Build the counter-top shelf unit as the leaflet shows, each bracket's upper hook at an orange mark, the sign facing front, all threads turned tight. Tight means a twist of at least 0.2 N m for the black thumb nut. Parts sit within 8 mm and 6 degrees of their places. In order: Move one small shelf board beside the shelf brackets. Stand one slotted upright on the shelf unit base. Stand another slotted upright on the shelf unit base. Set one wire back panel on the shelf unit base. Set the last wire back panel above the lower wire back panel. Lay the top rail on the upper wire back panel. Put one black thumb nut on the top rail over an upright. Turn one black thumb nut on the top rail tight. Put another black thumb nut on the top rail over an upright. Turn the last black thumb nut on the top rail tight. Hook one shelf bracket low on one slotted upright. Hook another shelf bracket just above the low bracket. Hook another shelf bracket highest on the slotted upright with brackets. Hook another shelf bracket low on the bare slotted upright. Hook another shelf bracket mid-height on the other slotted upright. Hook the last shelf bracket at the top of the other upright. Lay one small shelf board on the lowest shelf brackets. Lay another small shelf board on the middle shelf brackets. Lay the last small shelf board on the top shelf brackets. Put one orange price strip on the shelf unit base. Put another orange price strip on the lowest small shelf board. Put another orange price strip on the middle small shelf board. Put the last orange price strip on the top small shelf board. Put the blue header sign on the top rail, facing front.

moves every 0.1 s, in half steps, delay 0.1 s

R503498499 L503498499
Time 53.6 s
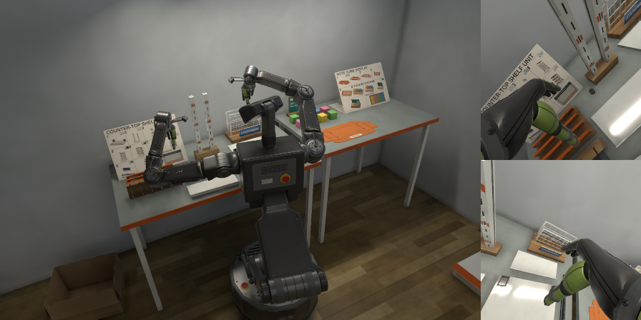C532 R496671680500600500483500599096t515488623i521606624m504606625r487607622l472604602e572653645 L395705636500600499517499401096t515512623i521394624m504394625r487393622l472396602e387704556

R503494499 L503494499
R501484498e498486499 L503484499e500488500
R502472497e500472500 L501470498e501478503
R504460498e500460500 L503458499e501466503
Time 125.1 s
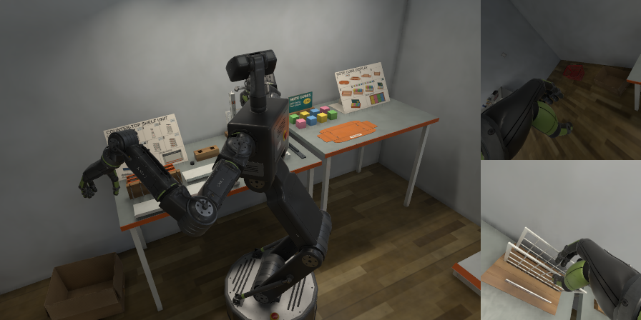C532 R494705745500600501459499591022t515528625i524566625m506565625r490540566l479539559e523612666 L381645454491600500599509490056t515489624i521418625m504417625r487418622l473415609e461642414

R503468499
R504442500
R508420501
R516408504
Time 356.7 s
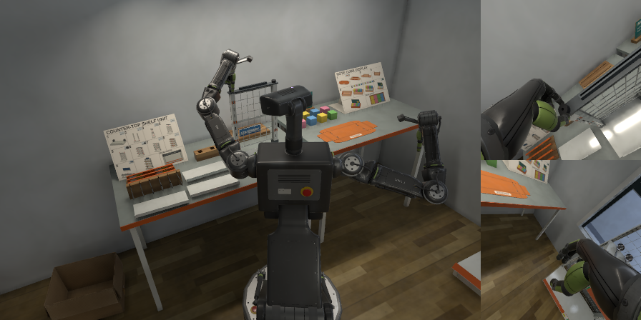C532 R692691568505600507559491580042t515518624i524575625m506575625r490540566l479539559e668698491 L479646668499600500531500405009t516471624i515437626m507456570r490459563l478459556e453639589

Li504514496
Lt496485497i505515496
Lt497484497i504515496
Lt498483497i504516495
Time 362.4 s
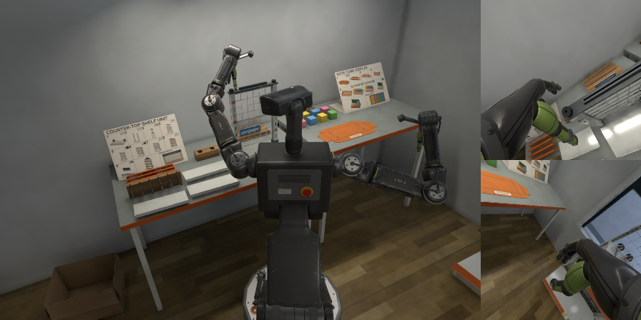C532 R692691568505600507559491580042t515518624i524575625m506575625r490540566l479539559e668698492 L479641669499600499539500408088t515506624i524403626m506402625r490460566l479461559e459635590

Lt500485501i500512500m500512500
Lt500487500i500510499m500512500
Lt500486500i500512500m500512500
Lt500487500i500512500m500512500
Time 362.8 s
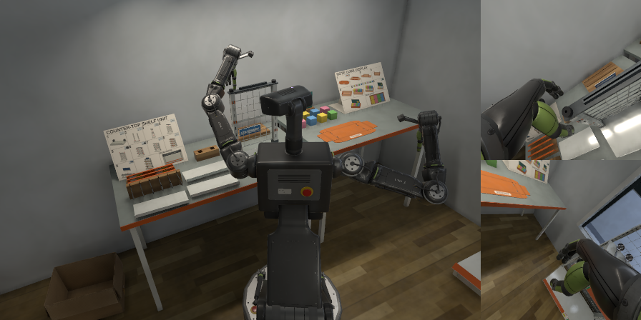C532 R692691568505600507559491580042t515518624i524575625m506575625r490540566l479539559e668698492 L479641669499600499539500408056t515488624i523419625m506417625r490460566l479461559e459635590

Lt500499500i500501500m500501500
Lt500496500i500502500m500502500r500500499l500500499
Li500504500m500505500r499500500l500500501
Li500505500m500505500l500500501
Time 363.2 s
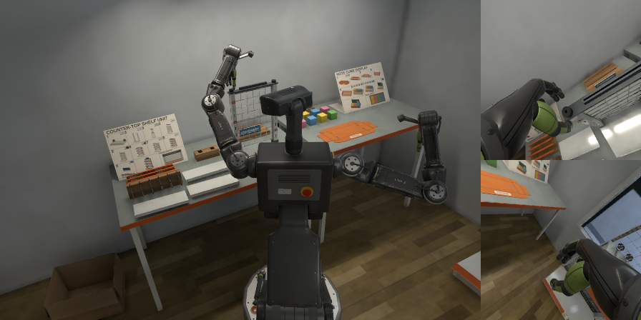C532 R692691568505600507559491580042t515518624i524575625m506575625r490540566l479539559e668698492 L479641669499600499539500408046t515483624i524423625m506422625r490460566l479461559e459635590

Lt500496500i500504500m500505500r500500501l500500501
Li500501500m500501500
Lt500493499i500503500m500503499r500499498l500500498
Lt500499500i500501500m500501500r500499500l500500499
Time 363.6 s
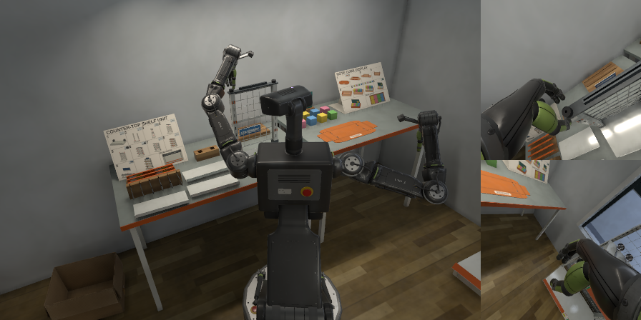C532 R692691568505600507559491580042t515518624i524575625m506575625r490540566l479539559e668698492 L479641669499600499539500408040t515480624i523425625m506425625r490460566l479461560e459635590

Lt500495499i500504499m500504499r500500498l500500499
Lt500503500i500499500m500500501r500500501l500500501
hold
hold
L497500498m500499500
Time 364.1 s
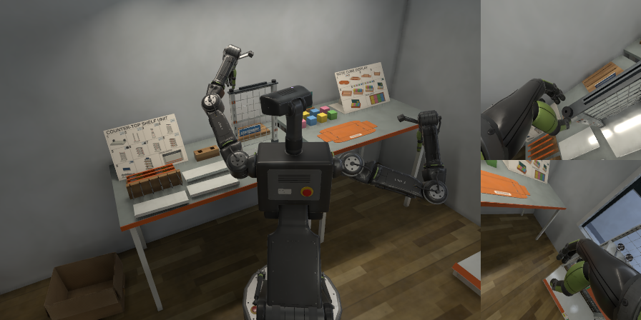C532 R692691568505600507559491580042t515518624i524575625m506575625r490540566l479539559e668698492 L479641669499600499539500408039t515480624i524426625m506426626r490460566l478461560e459635590

L497506498
L497512498
L496516500
L496514500
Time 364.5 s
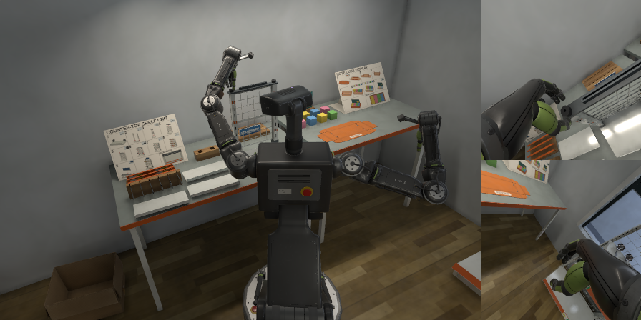C532 R692691568505600507559491580042t515518624i524575625m506575625r490540566l479539559e668698492 L479644669499600499539500408040t515481624i524426625m506426625r490460566l478461560e457637590

L497514498
L497514498
hold
L496502500
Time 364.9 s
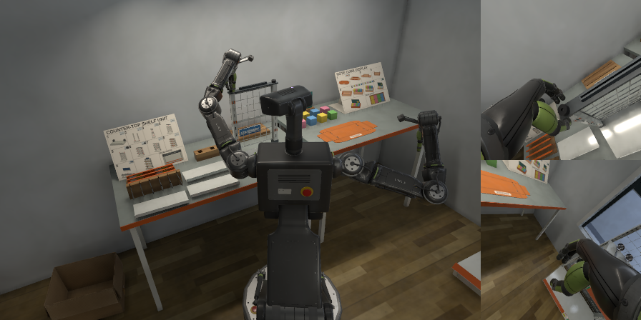C532 R692691568505600507559491580042t515518624i524575625m506575625r490540566l479539559e668698492 L479647669499600499539500408040t515481624i524426625m506426625r490460566l478461560e455639590

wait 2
L498498499t500496500i500505500m500505500
hold
Lm500505500
Lt500497501i500505500m500505500
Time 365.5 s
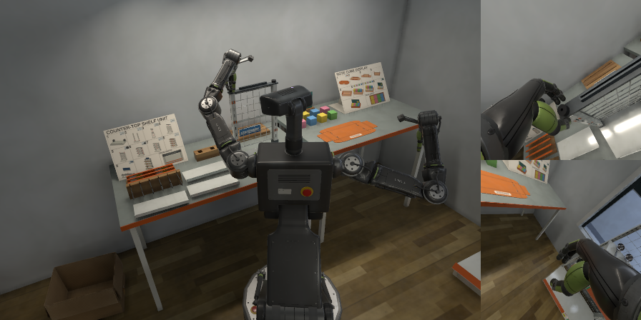C532 R692691568505600507559491580042t515518624i524575625m506575625r490540566l479539559e668698492 L479647669499600499539500408032t515477624i523430625m506430625r490460566l478461560e455639590

Lt500497501m500505500
Lt500497500i500505500m500505500
Lt500495500i500505500m500505500
Lt499494500i500505500m500505500
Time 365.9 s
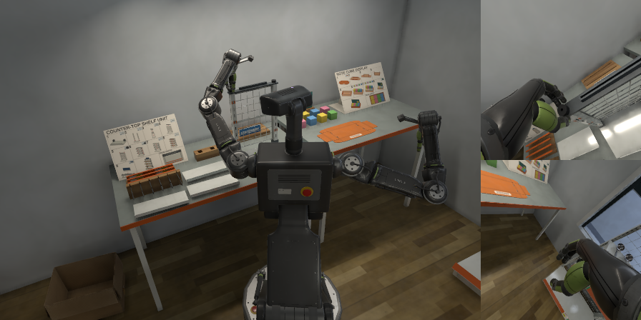C532 R692691568505600507559491580042t515518624i524575625m506575625r490540566l479539559e668698492 L479647669499600499539500408023t516474624i524436625m506436626r490460566l478461560e455639590

Li500505500m500506500
Lt499500500i500505500m500500499
Li500505500m500500499
Lt500491498i500502499m500505498
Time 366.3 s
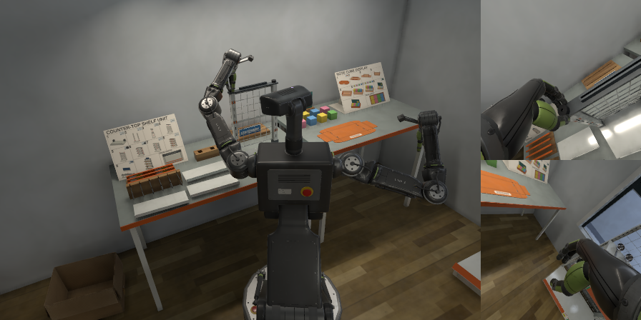C532 R692691568505600507559491580042t515518624i524575625m506575625r490540566l479539559e668698492 L479647669499600499539500408020t515474625i524440626m506437626r490460566l478461560e455638590

Lt502479494i499506497m500511496r500500498l501500498
L497500498t502477493i498507497r500500497
Lt502476492i498509496m499512495l501499497
Lt502476492i498510497m499513495r500500497l501500497
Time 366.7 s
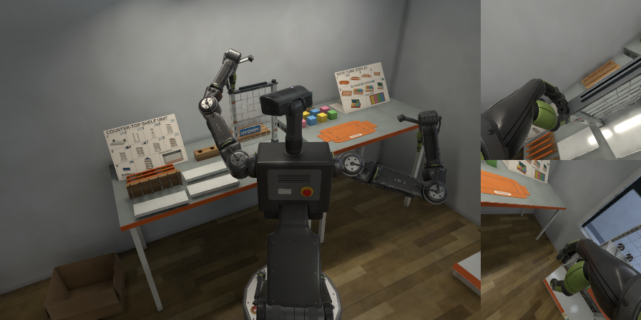C532 R692691568505600507559491580042t515518624i524575625m506575625r490540566l479539559e668698492 L479647669499600499539500408016t515471625i524440625m507438626r490460564l479461558e455639590

Lr500500497
Lt503473490i498511496m499515494l500500498
Lt502475491m499514494r500500497l500500498
L497500498500504500500t502476492i498510496m499513494l500500498
L497500498500516500500t503473491i498511496m500515494r500499497l500499498
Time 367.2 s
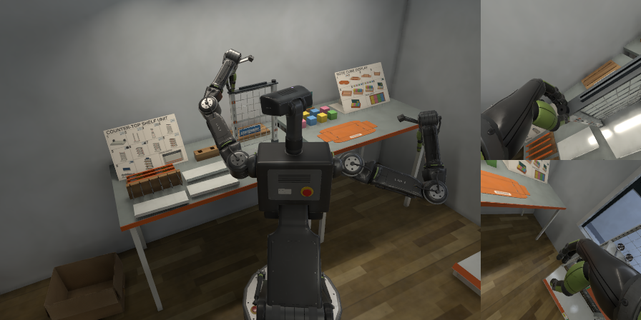C532 R692691568505600507559491580042t515518624i524575625m506575625r490540566l479539559e668698492 L479647669498600499539500408016t515470625i524441625m506438626r490460560l479460554e455639590

L497498498500524500500t503470489i498512496m500516493l500499498
L497498498500528500500t503468487i498514495m499517492r500499498l500499498
L498500499500528500500t501471489i498513495m499515493r500499498
L498500499501528498500t498476491i498512495m499513494l500499499
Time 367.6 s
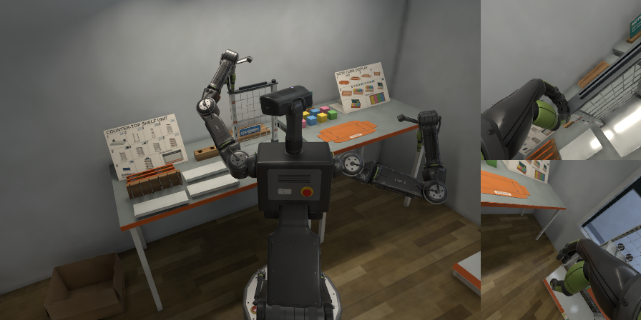C532 R692691568505600507559491580042t515518624i524575625m506575625r490540566l479539559e668698492 L479647668498600499522500402015t519470625i524440626m506439626r490459557l478459552e452640589

L498500499501528498500t497473490i497513495m500514494r499499499l500499499
L499498497498528499500t497470488i497515494m499515493r499499499
L498498499500528500500t496468487e493500496
L500500500500530500500
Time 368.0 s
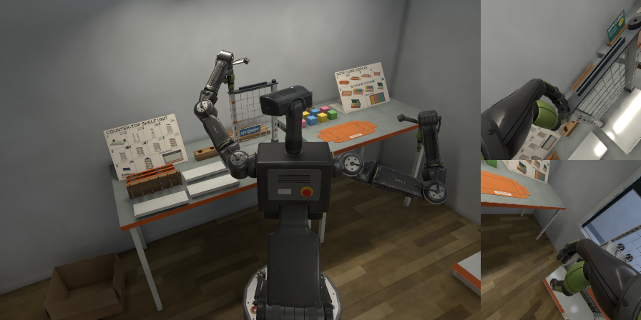C532 R692691568505600507559491580042t515518624i524575625m506575625r490540566l479539559e668698492 L479647668498600499499499400015t520470625i524440625m506440625r490458556l478458551e450641589

L499498497500530500500r500499500
L499498497500528500500t494469487
L499498497501528498500
L499498497501528498500
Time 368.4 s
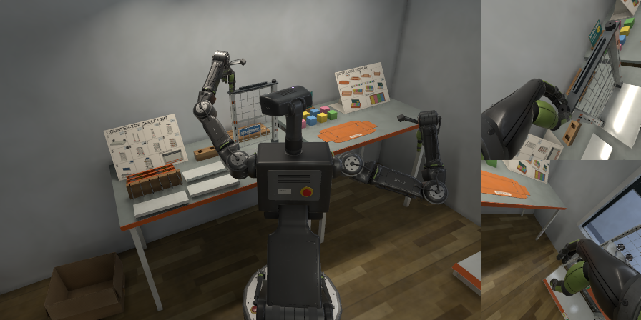C532 R692691568505600507559491580042t515518624i524575625m506575625r490540566l479539559e668698492 L479647668498600499478499402014t521470625i524440625m506440625r490457556l478458551e449643589

L498498499500524500500
L498498499500518500500t492469487
L499498497500514500500
L499498497500510500500
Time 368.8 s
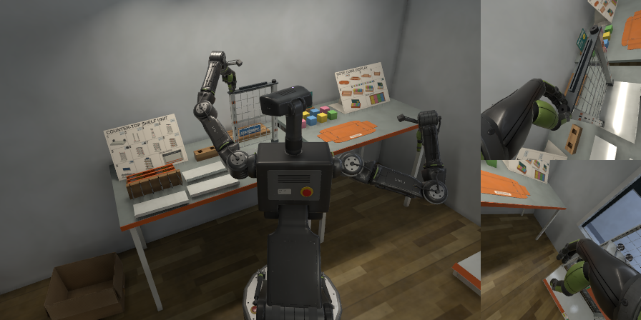C532 R692691568505600507559491580042t515518624i524575625m506575625r490540566l479539559e668698492 L479647668499600499465499406014t521470625i524440625m506441625r490457556l478458551e450643590

L499498497500510500500t490469486
L498498499501510498500
L497498498500512500500
L498498496500512500500t489469486
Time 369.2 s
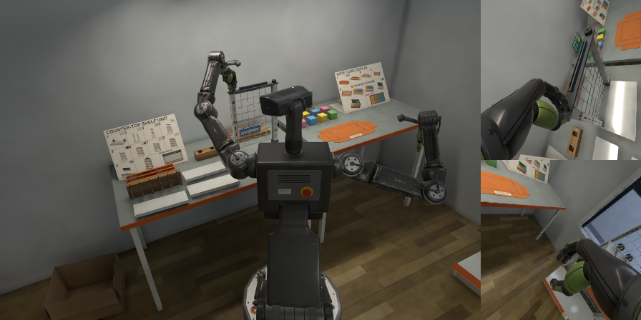C532 R692691568505600507559491580042t515518624i524575625m506575625r490540566l479539559e668698492 L479647668499600499459499409014t521469625i525440625m505441625r490457556l478458551e450643590

L499498497500510500500
L497498498500510500500t488469487
L498498496498512499500
L498498496498512499500t487469487
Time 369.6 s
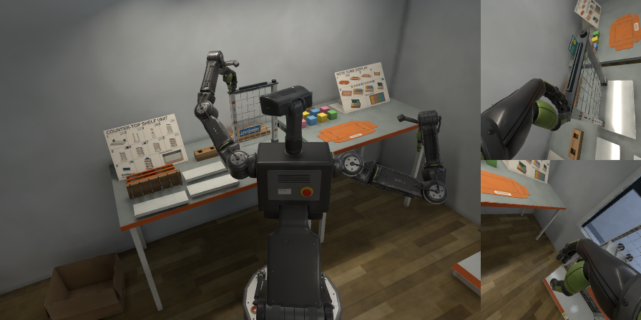C532 R692691568505600507559491580042t515518624i524575625m506575625r490540566l479539559e668698492 L479647668498600499454499411014t521469625i525440625m505441625r490457556l478458551e451643590

L497500498500512500500
L497500498500510500500
L497498498500510500500
L498498496500512500500
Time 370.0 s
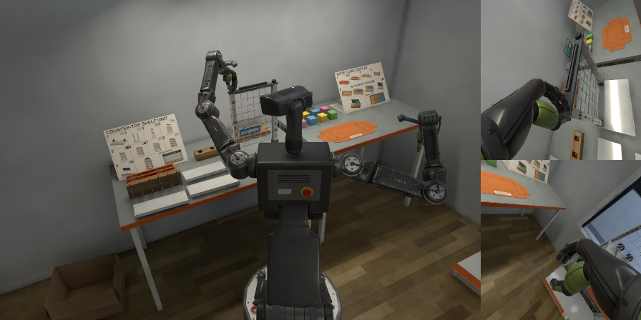C532 R692691568505600507559491580042t515518624i524575625m506575625r490540566l479539559e668698492 L479647668498600499447499415014t521469625i525440625m505440625r490457556l478458551e452643591

L498500496500512500500t486470486m501515492
L498500496498512499500
L499500497498510499500
L498498499500500500500
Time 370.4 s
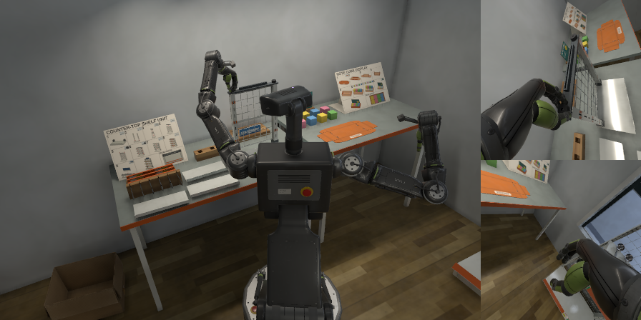C532 R692691568505600507559491580042t515518624i524575625m506575625r490540566l479539559e668698492 L479647668499600499442499419014t521469625i525440625m506439626r490457556l478458551e454643591

hold
hold
Li496513494m499515492
hold
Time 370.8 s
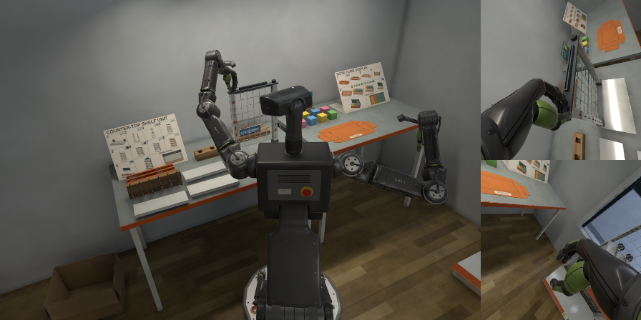C532 R692691568505600507559491580042t515518624i524575625m506575625r490540566l479539559e668698492 L479647668498600500443499418014t520469625i525440625m507439626r490457556l478458551e453643591

Lt492472488i497512495m499514493
Lt494488496i499506498m500507497
Lt501501500i501500500m501500500
Lt501503500i500498500m501498500
Lt500505500i500496500m501495500
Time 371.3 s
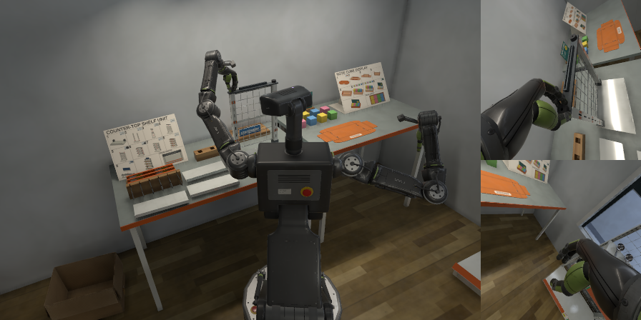C532 R692691568505600507559491580042t515518624i524575625m506575625r490540566l479539559e668698492 L479647668498600499443499418018t522471625i525439625m507438626r490457556l478458551e453643591

Lt497512500i500487500m500487500r500501502l500501501
Lt495513500i499484500m499485499r500500504l501502505
Lt495508499i499489500m499490499r500502504l500501504
Lt496502500i499496500m499497500r500502506l501502504
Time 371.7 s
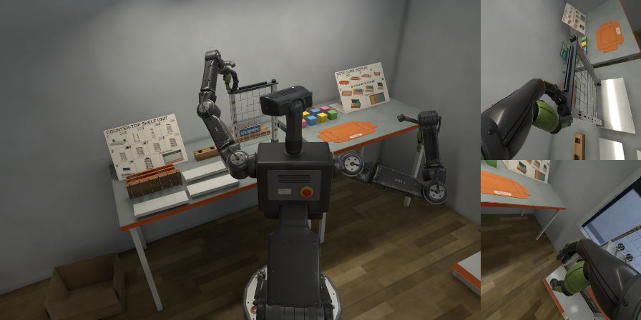C532 R692691568505600507559491580042t515518624i524575625m506575625r490540566l479539559e668698492 L479647668498600499443499418042t518482625i525425625m507424625r490457559l478460553e453643591

Lt498499500i499501500m500501500r500502505l500501505
Lr500501505l501501504
L497486498m500501500r500500502
L497466498r500500502
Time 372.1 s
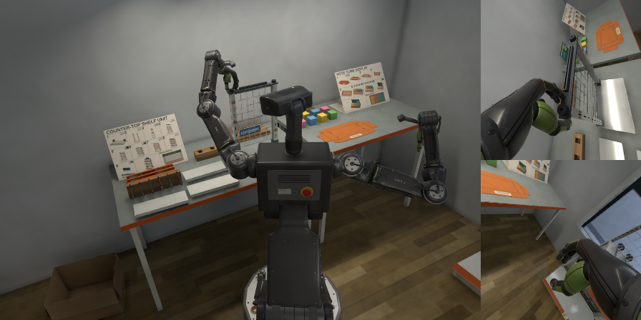C532 R692691568505600507559491580042t515518624i524575625m506575625r490540566l479539559e668698492 L479646668498600499443498418043t515482625i524425625m506424625r490460565l479461559e454642591

L487454483503502502500l500500501
L470452464507506504500
L452472448509508508500
L445504439511510509500
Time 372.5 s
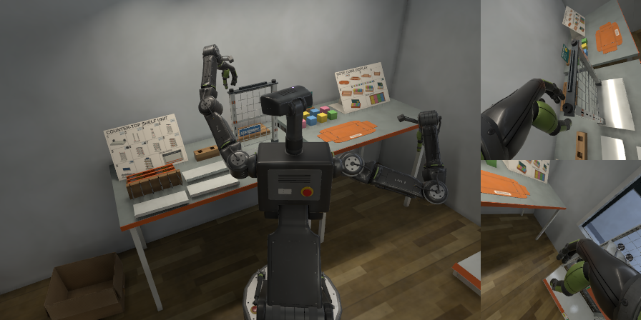C532 R692691568505600507559491580042t515518624i524575625m506575625r490540566l479539559e668698492 L475637663496600503440500420042t515482625i524425625m506424625r490460566l478461560e451639588

L443532440513510510500
L443552443513510510500e398564448
L447568445511510509500e407566442
L449574449509510508500
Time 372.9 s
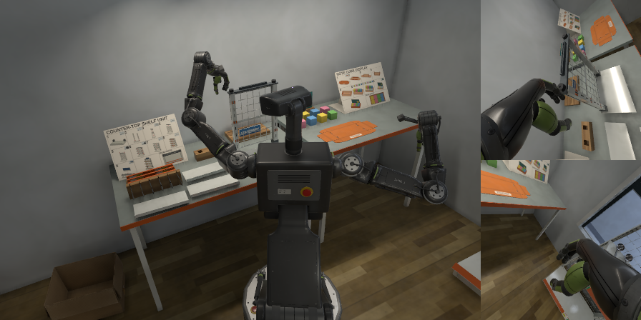C532 R691691568505600507559491580042t515518624i524575625m506575625r490540566l479539559e668698492 L461647650488598514434503425042t515482625i524425625m506424625r490460566l478461560e429652577

L453568458509510508500
L466554468506508506500
L477536479503504502500
L489516491502502501500
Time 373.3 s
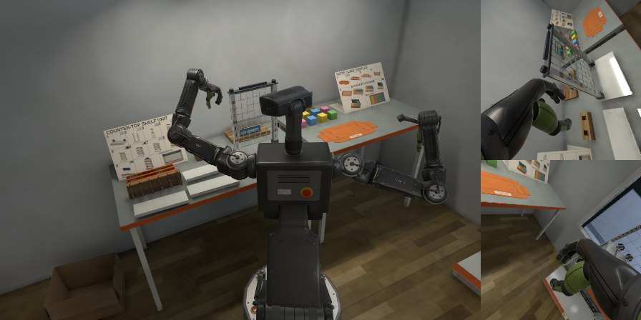C532 R691691568505600507559491580042t515518624i524575625m506575625r490540566l479539559e668698492 L454659642485597521430504429042t515482625i524425625m506424625r490460566l478461560e419662567

hold
hold
hold
hold
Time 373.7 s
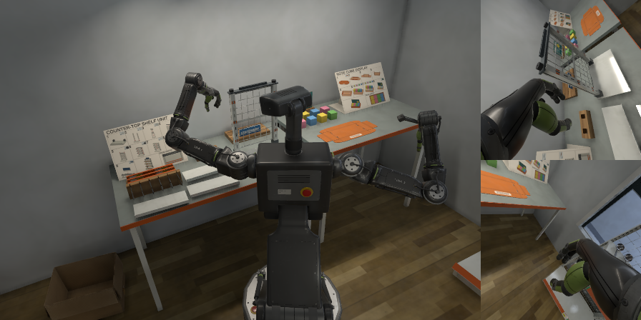C532 R692691568505600507559491580042t515518624i524575625m506575625r490540566l479539559e668698492 L453660642485597521429504429042t515482625i524425625m506424625r490460566l478461560e418663566

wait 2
L501500503
hold
L500500500
hold
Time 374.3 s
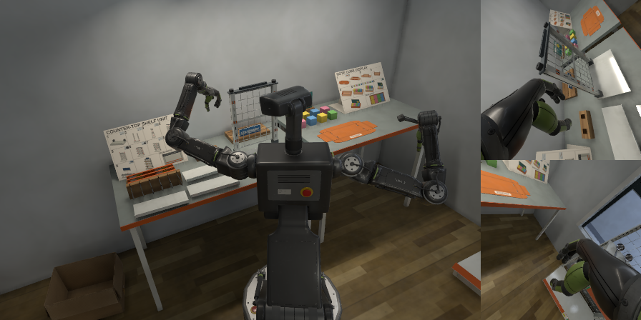C532 R692691568505600507559491580042t515518624i524575625m506575625r490540566l479539559e668698492 L453660642485597521429504429042t515482625i524425625m506424625r490460566l478461560e418662566

hold
B497501492
B490502476
B482504459
B476506446
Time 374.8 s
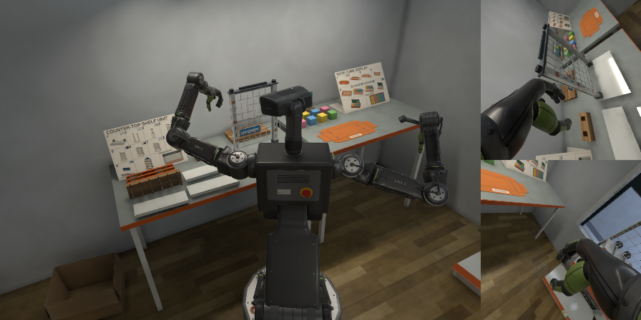C532 R694691555506600506564492576042t515518624i524575625m506575625r490540566l479539559e665698479 L461660645486597521425503434042t515482625i524425625m506424625r490460566l478461560e421663570

B474507440
B475506442
B479505452
B486504468
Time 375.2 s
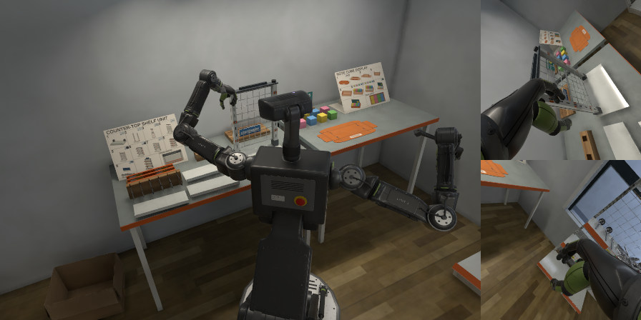C532 R694691517507600506576491565042t515518624i524575625m506575625r490540566l479539559e654698449 L480659644490597524415504448042t515482625i524425625m506424625r490460566l478461560e428663579

B495502486
hold
hold
hold
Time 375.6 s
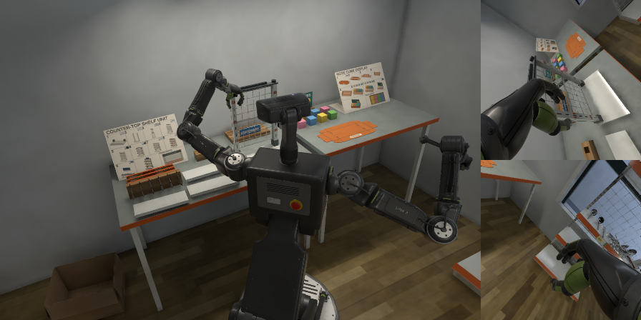C532 R694691513507600506577491563042t515518624i524575625m506575625r490540566l479539559e652698445 L483660646490597524414504450042t515482625i524425625m506424625r490460566l478461560e430662581

hold
hold
hold
hold
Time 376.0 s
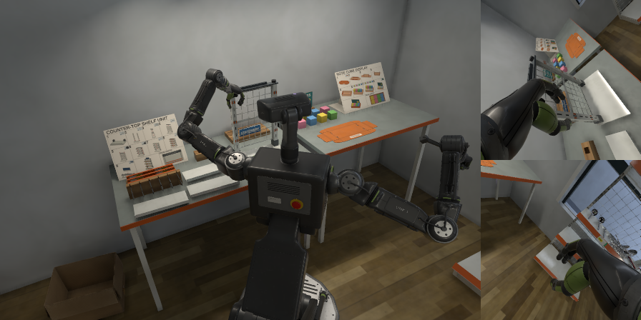C532 R694691513507600506577491563042t515518624i524575625m506575625r490540566l479539559e652698445 L483660645490597524414504450042t515482625i524425625m506424625r490460566l478461560e430663581

hold
R500502500 L500502500
R500510500e500512500 L500512500e500512500
R500524500e502526501 L500526500e500526500
R500538500e502540501 L498538501e502540501
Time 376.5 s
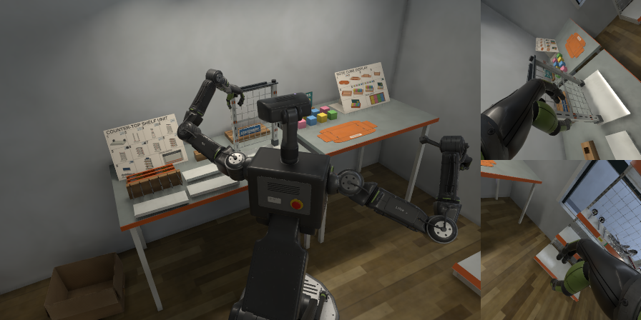C532 R694694513507600506577491563042t515518624i524575625m506575625r490540566l479539559e651701445 L483663645490597524414504450042t515482625i524425625m506424625r490460566l478461560e429665581

R498546499e498546499 L498546501e500548500
R498552501e495548496 L500552500e496548499
R499546502e497544497 L500548500e497542497
R500540500e500542500 L500540500e500540500
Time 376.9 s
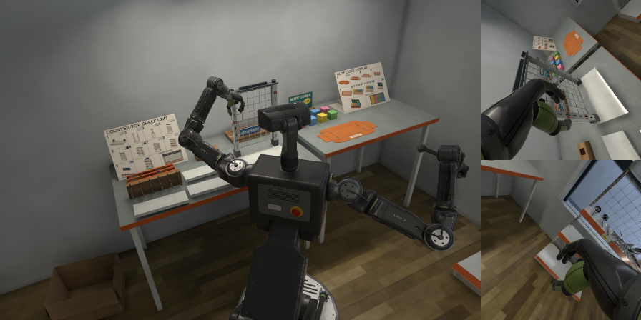C532 R694704513507600506577491563042t515518624i524575625m506575625r490540566l479539559e651711444 L483674645490597524414504450042t515482625i524425625m506424625r490460566l478461560e429675580

R500538500e500540500 L500538500e502540501
R500540500e500540500 L501540502e502540501
R499542502e500542500 L499542502e500542500
R499542502e500542500 L499542502e500544500
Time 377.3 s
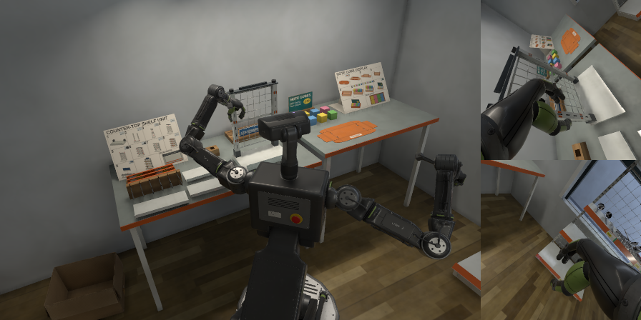C532 R694714513507600506577491563042t515518624i524575625m506575625r490540566l479539559e651720444 L483682645490597524414504450042t515482625i524425625m506424625r490460566l478461560e429684580

R500540500e500542500 L500542500e500542500
R500538500e500542500 L500540500e502542501
R500538500e501542502 L500538500e502542501
R499534502e503540503 L499534502e503538503
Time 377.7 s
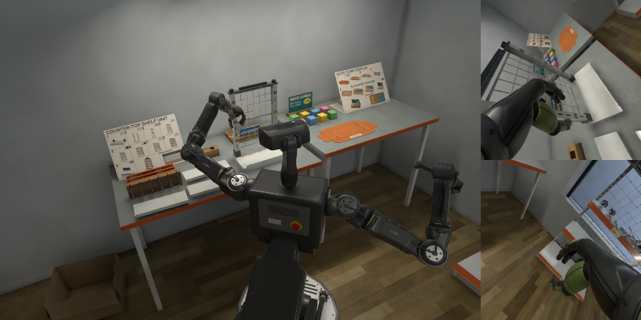C532 R694722513507600506577491563042t515518624i524575625m506575625r490540566l479539559e651729444 L483692645490597524414504450042t515482625i524425625m506424625r490460566l478461560e429694580

R499522502e505530506 L499522502e505528504
R499508502 L499510502
hold
hold
